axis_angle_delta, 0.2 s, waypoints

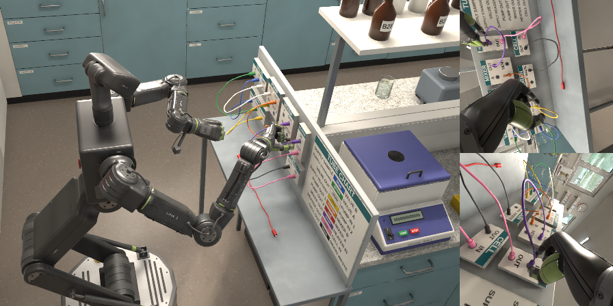R 643 -121 274, 95 2 -31, -2 100 -1, 10, tips 15 29 124, 15 65 125, 7 42 71, -10 40 62, -22 39 56. L 447 121 148, 47 65 -59, -81 59 1, 11, tips 15 -28 124, 15 -65 126, 6 -43 74, -10 -40 66, -21 -39 59. Base. Camera 2 -1329 1373, 25 71 -66, 96 -27 7

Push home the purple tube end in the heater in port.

right position: -0.3 0.0 -0.1; rotation: 0.08 -0.99 -0.13 3.3; gripper: 0.9; thumb: 0.0 0.1 0.1; index: 0.0 0.0 0.0; middle: -0.1 0.1 0.2; ring: 0.0 0.0 0.2; little: 0.1 0.0 0.1
left position: 0.0 0.0 0.0; gripper: 1.1; thumb: 0.0 0.0 0.0; index: 0.0 0.0 0.0; middle: 0.0 0.0 0.0; ring: 0.0 0.0 -0.1; little: 0.0 0.0 0.0
